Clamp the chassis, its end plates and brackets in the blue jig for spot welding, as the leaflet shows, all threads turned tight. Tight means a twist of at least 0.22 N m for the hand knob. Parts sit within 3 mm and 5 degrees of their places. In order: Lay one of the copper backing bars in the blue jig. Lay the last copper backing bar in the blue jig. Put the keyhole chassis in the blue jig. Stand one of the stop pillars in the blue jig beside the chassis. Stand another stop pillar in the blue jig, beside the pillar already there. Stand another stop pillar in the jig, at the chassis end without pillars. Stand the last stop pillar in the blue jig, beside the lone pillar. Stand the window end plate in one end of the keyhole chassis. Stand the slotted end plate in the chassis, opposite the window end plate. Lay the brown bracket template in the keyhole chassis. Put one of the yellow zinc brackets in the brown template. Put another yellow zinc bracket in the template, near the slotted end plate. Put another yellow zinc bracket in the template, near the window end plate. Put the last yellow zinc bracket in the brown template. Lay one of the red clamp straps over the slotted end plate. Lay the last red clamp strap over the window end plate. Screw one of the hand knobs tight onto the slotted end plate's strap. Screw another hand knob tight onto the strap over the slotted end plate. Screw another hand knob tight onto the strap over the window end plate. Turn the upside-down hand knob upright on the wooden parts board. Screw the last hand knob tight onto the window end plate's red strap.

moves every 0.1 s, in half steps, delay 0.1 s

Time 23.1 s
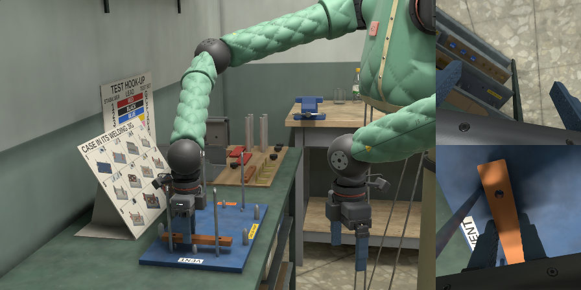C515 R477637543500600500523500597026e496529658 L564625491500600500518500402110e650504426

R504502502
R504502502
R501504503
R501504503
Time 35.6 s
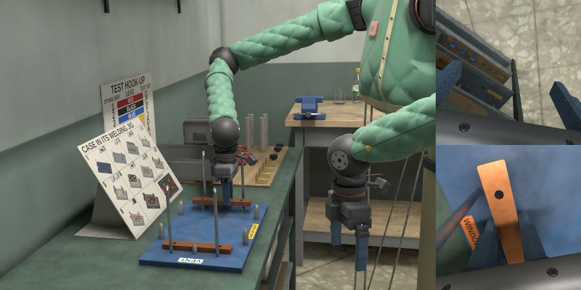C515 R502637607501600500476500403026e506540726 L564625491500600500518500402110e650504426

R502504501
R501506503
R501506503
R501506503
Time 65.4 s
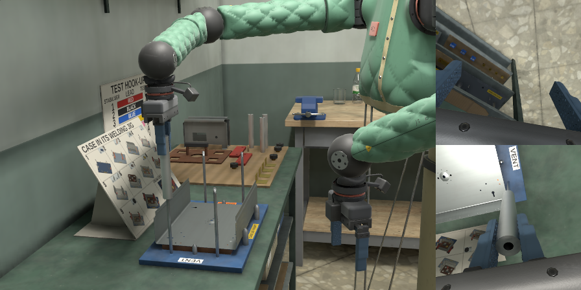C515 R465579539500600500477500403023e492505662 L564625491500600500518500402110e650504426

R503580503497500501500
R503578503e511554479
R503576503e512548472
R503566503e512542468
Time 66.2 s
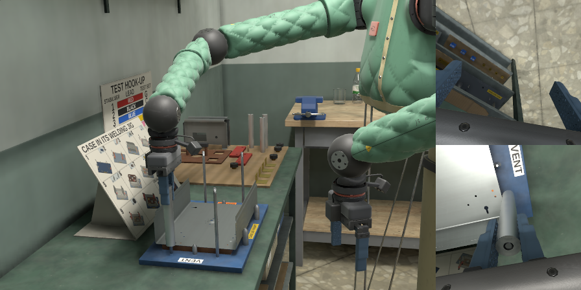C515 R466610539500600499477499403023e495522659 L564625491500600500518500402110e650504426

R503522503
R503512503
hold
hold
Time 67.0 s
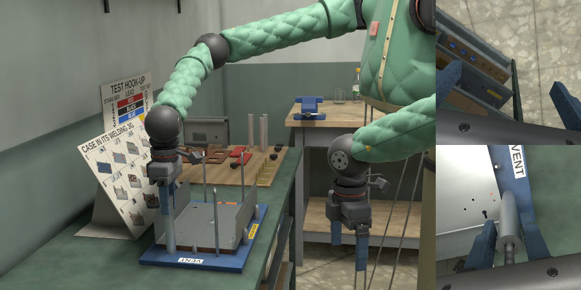C515 R466615539500600499477499403036e495525659 L564625491500600500518500402110e650504426

hold
hold
R503474503
R503450503e497478486
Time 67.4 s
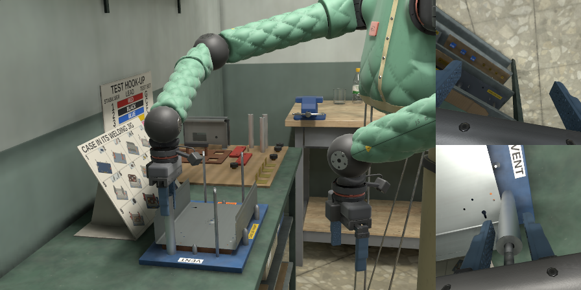C515 R465615539499600499477499403036e495525659 L564625491500600500518500402110e650504426

R501418503e494464489
R504402506e493454497
R508404523
R512424549
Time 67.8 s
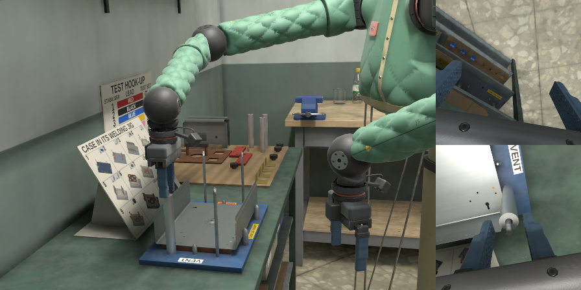C515 R465604539499600499477499403036e494517661 L564625491500600500518500402110e650504426

R519458582
R524480611e491488592
R528494627e495494607
R530496633e501498609
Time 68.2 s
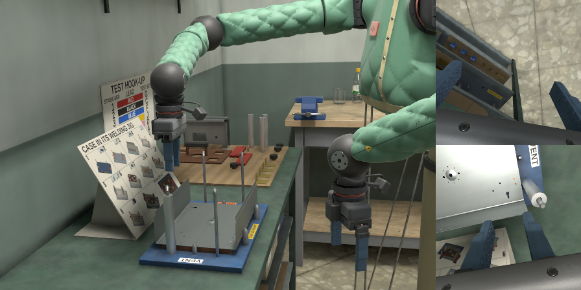C515 R469591554499600499477499403036e491510678 L564625491500600500518500402110e650504426

R531500634e506500612
R530498631501502498500e511498610
R531500629e517500607
R529498628501500498503e523498613
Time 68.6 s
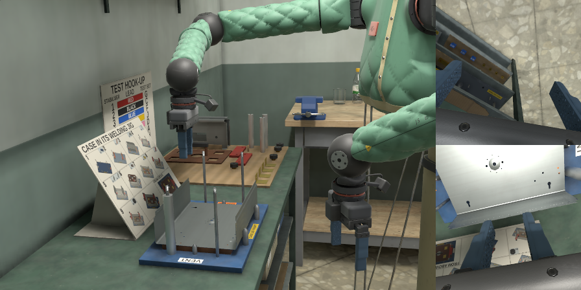C515 R476590581499600499476498403036e493508705 L564625491500600500518500402110e650504426

R530500633e529500613
R529500635e535496611
R531500634e541496612
R530498633e547494612
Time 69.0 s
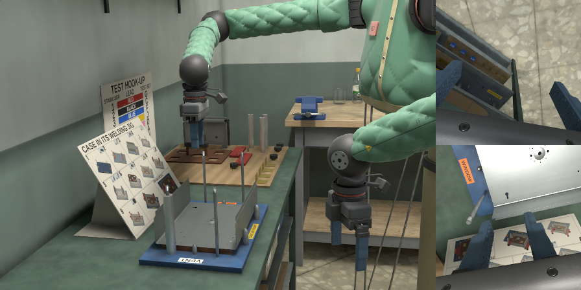C515 R482591607499600499476499403039e500507730 L564625491500600500518500402110e650504426

R529500630e552494606
R530502631
R531500629
R530502631
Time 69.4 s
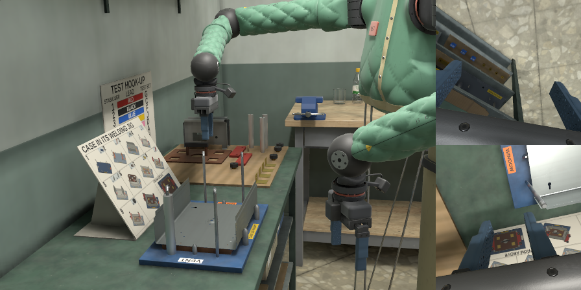C515 R488591631499600499476499403039e513505755 L564625491500600500518500402110e650503426

R529502630e579490600
R530502631503502499500
R529500628
R529502630
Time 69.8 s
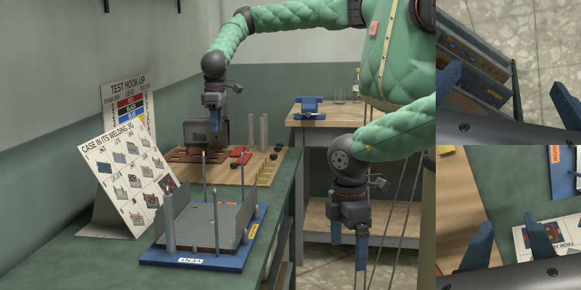C515 R496591661500600499476499403039e532503778 L564625491500600500518500402110e650503426

R529502630500500500500
R530502631e610490578
R531500629e611486570
R529500630
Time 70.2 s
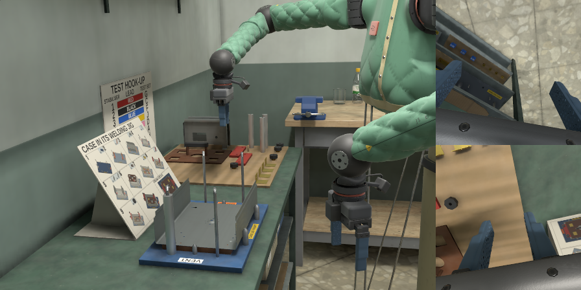C515 R502592687500600499475499403039e557502797 L564625491500600500518500402110e650504426

R529502628
R529502628
R530502626
R528500626502502501503
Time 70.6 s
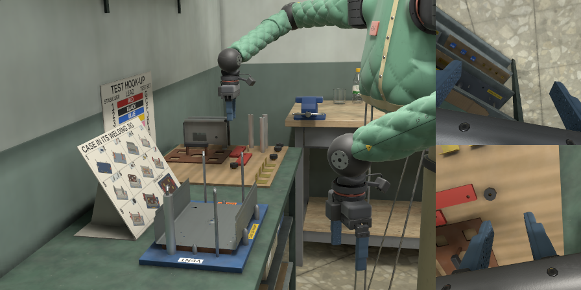C515 R509593714500600499475499403039e585500809 L564625491500600500518500402110e650504426

R528500626
R531502629e609494519
R530502626e602502512
R529500628
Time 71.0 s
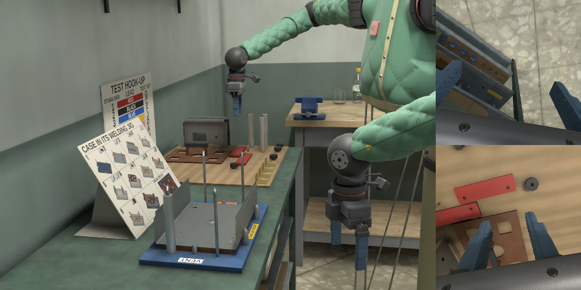C515 R516593741500600499475499403042e611498815 L564625492500600500518500402110e649504426

R529500628
R530500626
R528500626e570496495
R529500628e567500496
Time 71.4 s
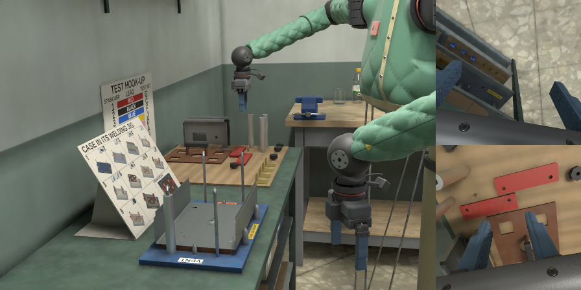C515 R522594768500600499475499403042e632497816 L564625492500600500518500402110e649504426

R530500622e556500496
R530502618e545496496
R523510597e526498496
R518522575e509500500
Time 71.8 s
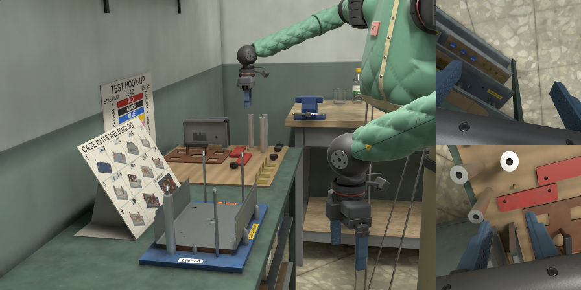C515 R529595793500600499475499403042e646497815 L564625492500600500518500402110e649504426

R510530537e493500501
R505534513e481502503
R503522499e483502504
Re490504502
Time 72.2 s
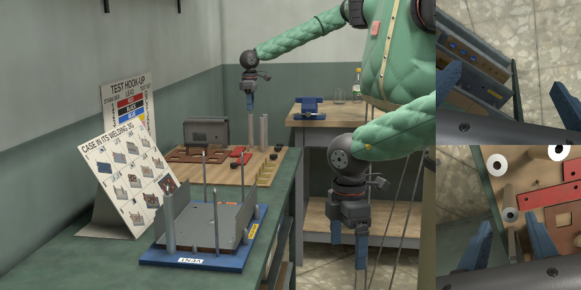C515 R531601804500600499475499403042e647496814 L564624492500600500518500402110e649504426

hold
hold
hold
hold
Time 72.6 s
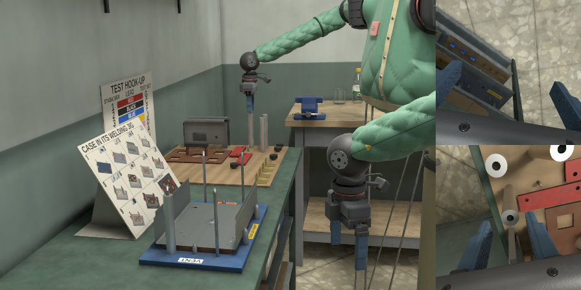C515 R531602804500600500475500403042e647497814 L564625492500600500518500402110e649504426

R502498496
R501498494
hold
hold
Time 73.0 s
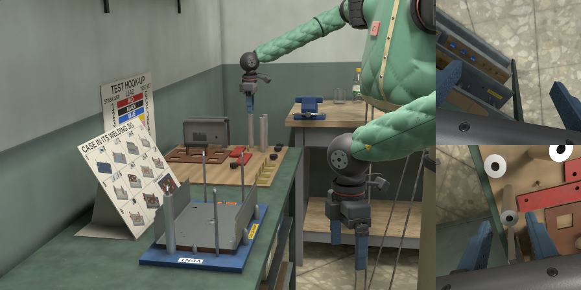C515 R531603803500600500475500403042e646497814 L564625492500600500518500402110e649504426

hold
R503506499
R503518499
R503524499
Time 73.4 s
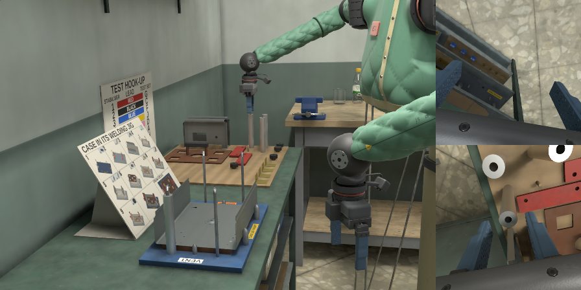C515 R531604803500600500475500403042e646497815 L564625492500600500518500402110e649504426

R501524498
R503532499
R503540497e472504505
R503538497e472506503
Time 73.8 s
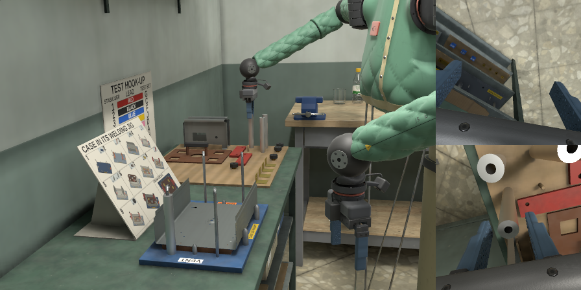C515 R531611803500600500475500403042e643497815 L564625492500600500518500402110e649504426

R503528499e477506503
R503514499e484506502 Le496500500
R503502499500500500500
hold
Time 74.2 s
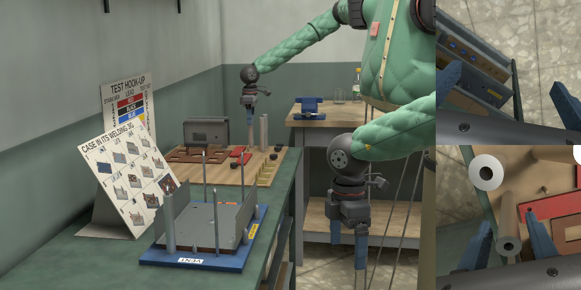C515 R531617803500600500475500403042e640498815 L564624492500600500518500402110e650504426

R503496497500500500460
R502496496500500500460
R501496498500500500460
R501496498500500500464
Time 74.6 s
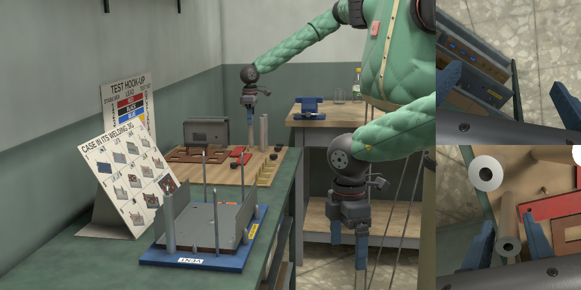C515 R531617803500600500475500403025e639498815 L564625492500600500518500402110e649504426

hold
R503496499
hold
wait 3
R503474499
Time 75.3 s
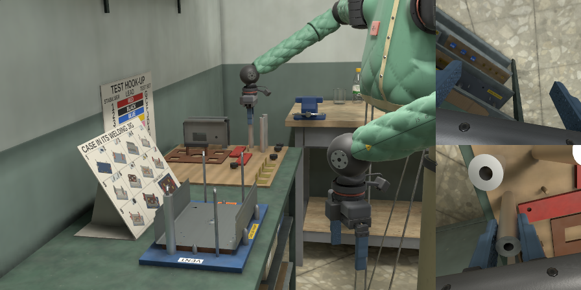C515 R531617803500600500475500403024e639497815 L564625492500600500518500402110e649504426

R502452496
R502430490e525500498
R501420478e524500500
R497428442e509500500
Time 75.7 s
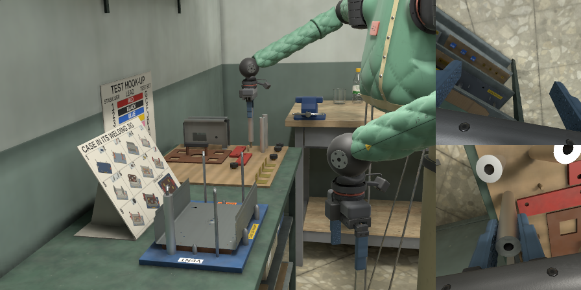C515 R531607802500600500475500403024e643497815 L564625492500600500518500402110e649504426

R493452410e484500502
R488466386e465502505
R487470374e453504503
R487470368e444506504
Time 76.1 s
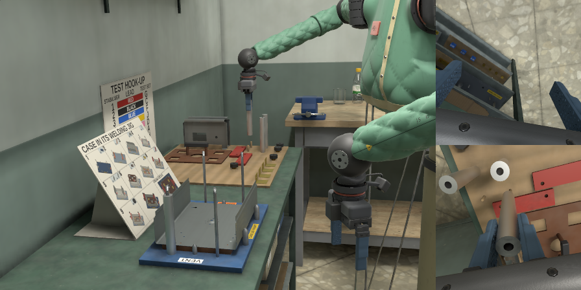C515 R528597783500600500475500403024e643497815 L564625492500600500518500402110e649504426

R489470371e436506503
R490472372e429508502
R489470369e415506500
R490470372e406506496
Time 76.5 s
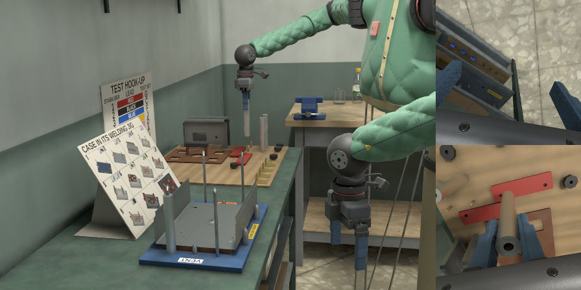C515 R525592759500600500475500403024e631498816 L564625492500600500518500402110e649504426

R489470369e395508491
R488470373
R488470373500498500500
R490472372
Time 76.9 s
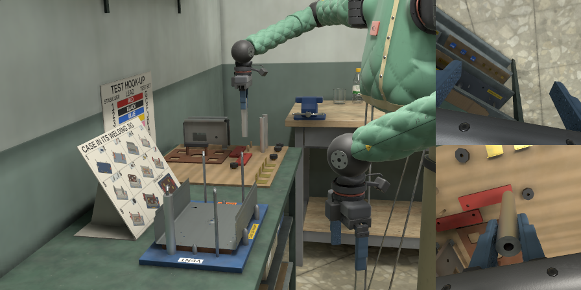C515 R521586730500600500475500403024e611499815 L564625492500600500518500402110e649504426

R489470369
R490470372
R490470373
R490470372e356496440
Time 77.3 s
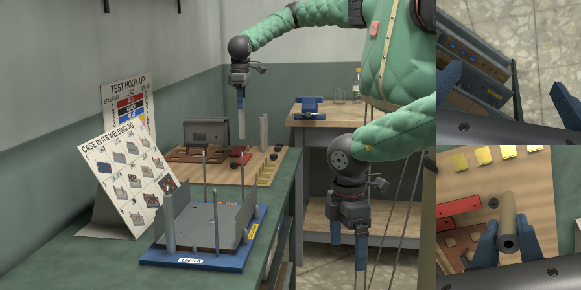C515 R517581703500600501475501403022e585500809 L564625491500600500518500402110e650504426

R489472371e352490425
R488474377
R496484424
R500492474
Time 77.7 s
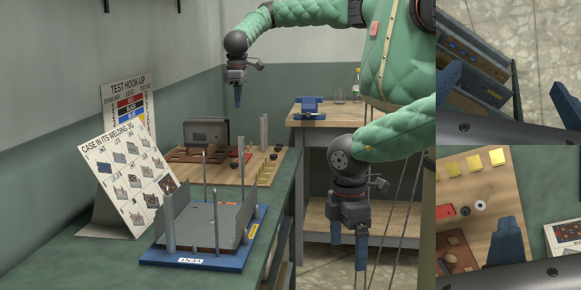C515 R514576677500600501475501403000e556498796 L564625491500600500518500402110e650504426

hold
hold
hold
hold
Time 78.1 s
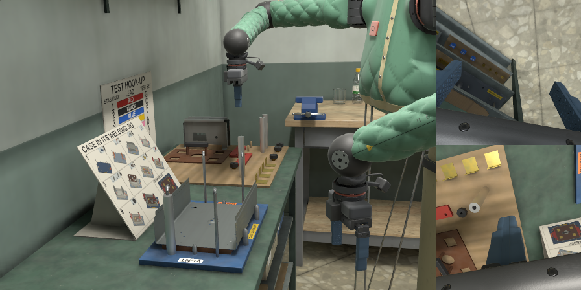C515 R514575676500600500475500403000e553498794 L564624491500600500518500402110e651504426

hold
R502510512500500500510
R504522526500500500519
R508536543
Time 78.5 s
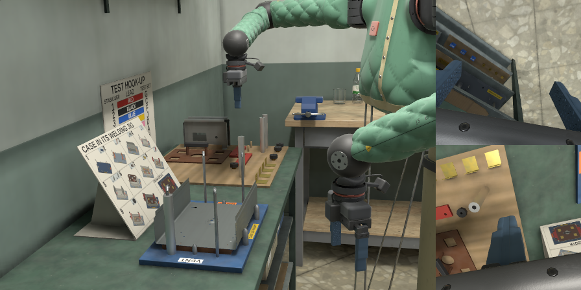C515 R514577677500600500475500403004e553499795 L564625491500600500518500402110e650504426

R508550556500500500521
R509562569
R507572575500502500506
R504572561
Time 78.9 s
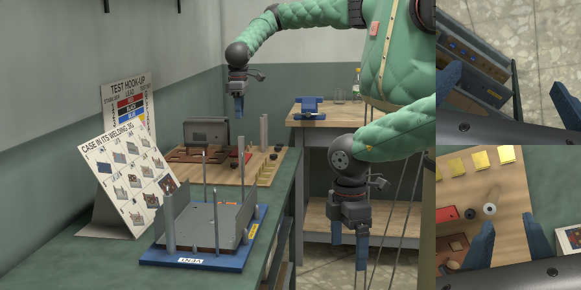C515 R516588689500600500475500403042e563501800 L564625491500600500518500402110e650504426

R503564538
R503552519
R502536505
R503516499e485500494
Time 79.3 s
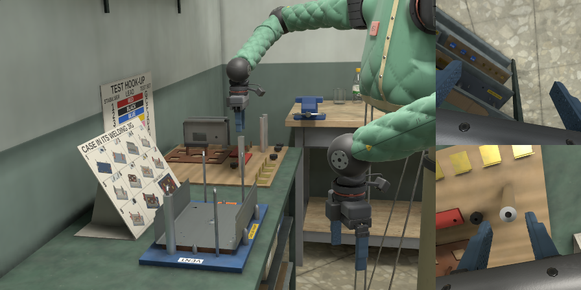C515 R516601696501600500474500403042e569504803 L564625491500600500518500402110e650504426

hold
R504498502499500502500 L504496502
hold
hold
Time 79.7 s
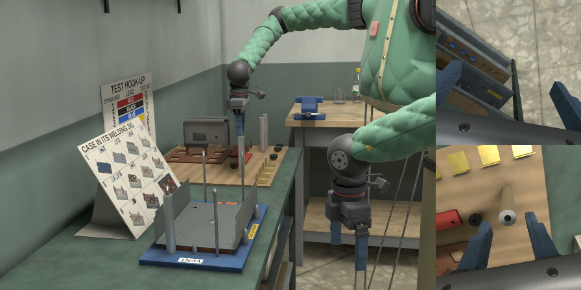C515 R516603696500600500474500403042e568504803 L564625491500600500518500402110e650504426

hold
hold
R499498502
hold
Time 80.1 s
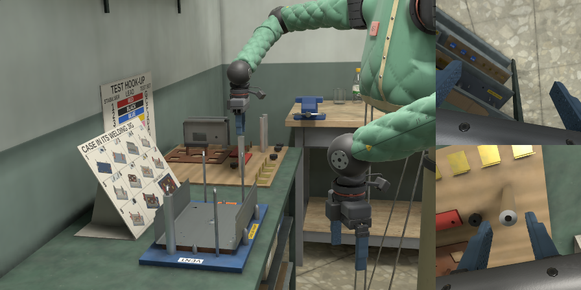C515 R516603696500600500474500403042e568504803 L564625491500600500518500402110e650504426

hold
R504498502
hold
hold
R502510501
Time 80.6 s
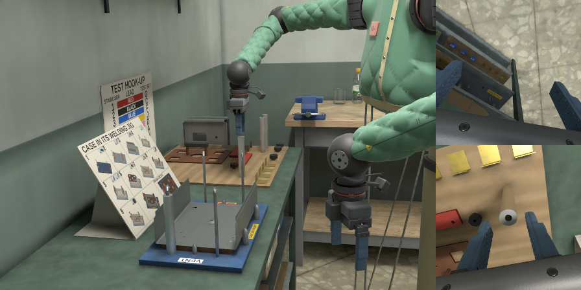C515 R516603696500600500474500403042e568504803 L564625491500600500518500402110e650504426

R504520500
R504524500
R502524501
R501534503
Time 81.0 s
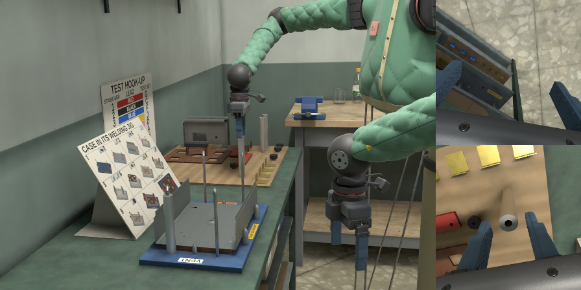C515 R516606696500600500475500403042e567505802 L564625491500600500518500402110e650504426

R502542501
R502538501
R502530501
R501514503
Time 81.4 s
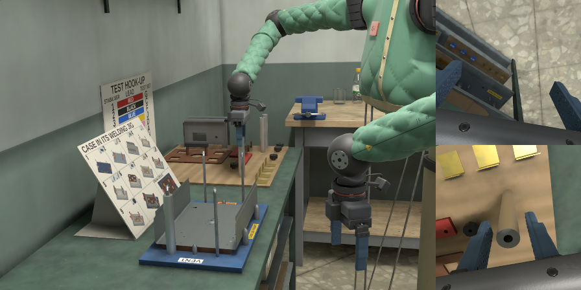C515 R516615696500600500474500403042e565508801 L564625491500600500518500402110e650504426

R504504502
hold
R504498500500500500460
R502498501500500500460
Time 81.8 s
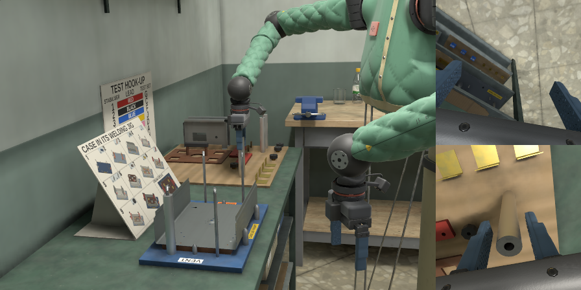C515 R516617696500600500474500403042e564509801 L564625491500600500518500402110e650504426

R502498501500500500467
hold
hold
hold
R502478501
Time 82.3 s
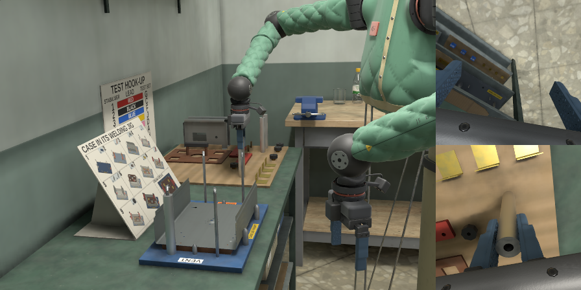C515 R516617696500600500474500403022e564509800 L564625491500600500518500402110e650504426

R500456500
R501430494e503480503
R501414483e496474500
R497416451
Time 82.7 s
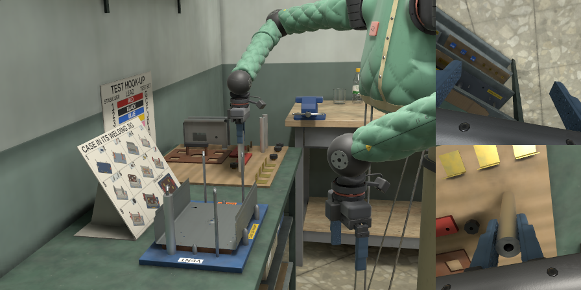C515 R516611696500600500474500403022e566507802 L564625491500600500518500402110e650504426

R494432419
R489442395
R487446390e392492427
R489444384
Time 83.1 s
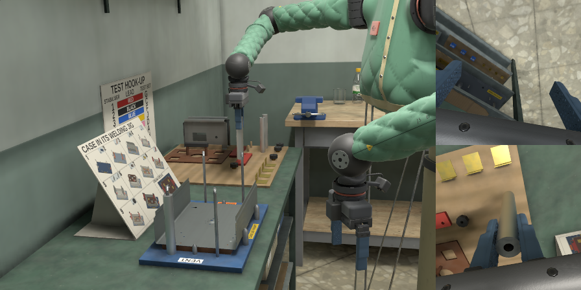C515 R514594681500600500474500403022e554504795 L564625491500600500518500402110e650504426

R492444388
R493442390
R491442389498498499500e405486402
R490442387e408478397
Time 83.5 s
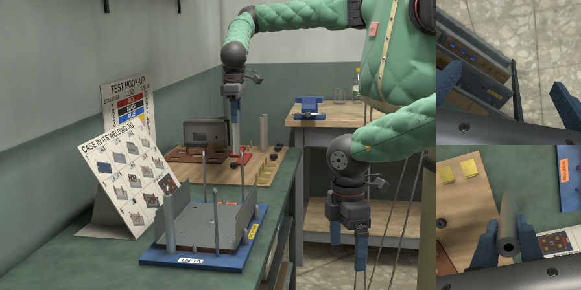C515 R511583657500600501474501403022e533502779 L564625491500600500518500402110e650504426

R491446389e415476394
R488444386499500502500
R488446386
R489454389
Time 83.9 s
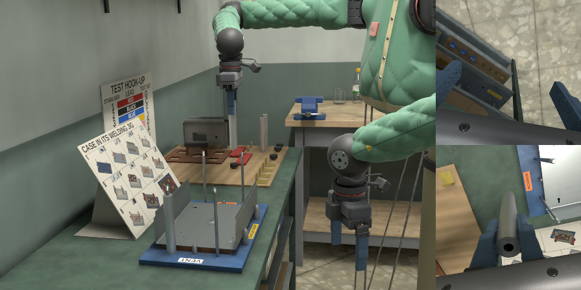C515 R508572632500600500475500403022e514497757 L564625491500600500518500402110e651504426

R491456385e440482378
R490466382e446482374
R490474378
R490484378
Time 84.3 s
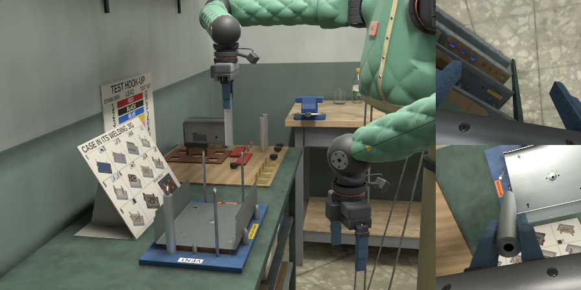C515 R504563608500600500475500403022e501493733 L564625491500600500518500402110e650504426

R489486380500498500500
R489488380e472500368
R490488378e479500369
R490488378497500501500e486500372
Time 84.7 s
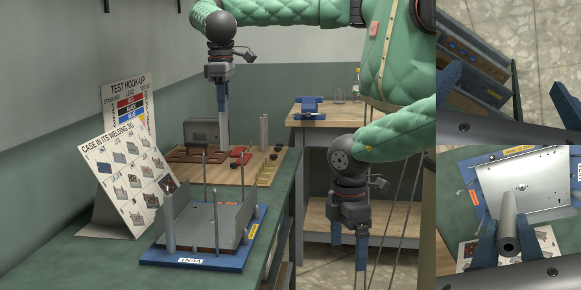C515 R501561581501600501476501403022e493493707 L564625491500600500518500402110e650504426

R489490380e492506372
R488488377e498506368
R488484377e504508371
R489488389e510506378
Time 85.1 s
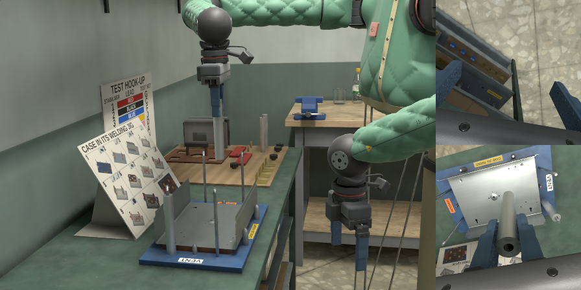C515 R498559555501600500476501403022e491492681 L564625491500600500518500402110e651504426

R490494402
R493516431
R496532459
R497542486
